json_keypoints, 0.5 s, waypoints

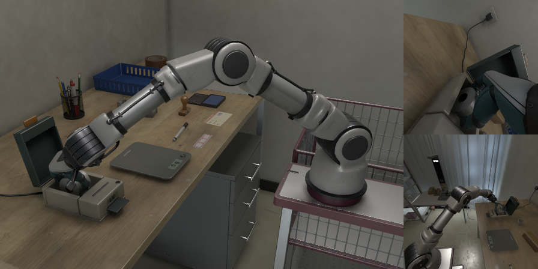R 644 -746 945, -47 -6 -88, 0 -100 7, 60, tips 15 11 124, 23 87 127, 6 84 126, -10 43 55. Camera 1393 -60 1579, -82 -35 -45, -39 92 1
{"arm": {"points": [700.7, -738.9, 1050.1, 644.1, -706.5, 941.8, 644.0, -786.0, 947.4], "thumb": [14.8, 10.8, 124.5], "index": [23.4, 86.8, 127.3], "middle": [6.0, 84.0, 125.6], "ring": [-10.0, 43.1, 55.3]}}

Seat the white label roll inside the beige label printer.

{"arm": {"points": [699.9, -738.5, 1041.1, 643.4, -713.2, 933.2, 643.3, -778.5, 937.8], "thumb": [14.4, 10.1, 124.4], "index": [23.2, 85.9, 127.5], "middle": [6.0, 83.3, 125.7], "ring": [-10.0, 42.6, 55.6]}}
